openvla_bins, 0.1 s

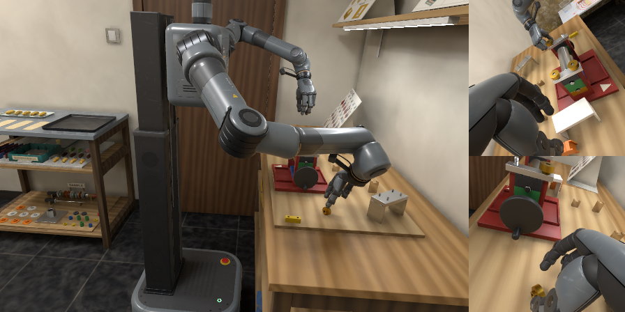R 297 135 953, -38 83 41, 33 -29 90, 23, tips 16 19 123, 26 73 125, 6 44 75, -13 40 67. L 298 -201 1347, -4 93 37, -21 -37 91, 35, tips 17 -21 123, 26 -72 124, 6 -72 124, -13 -40 67. Base. Camera 1283, 4 -93 -37

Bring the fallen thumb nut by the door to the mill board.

128 129 128 127 107 127 59 128 128 128 128 128 128 128 128 128 128 128 128 128 128 128 128 128 128 93 128 128 128 128 128 128 128 128 128 128 128 128 128 128 128
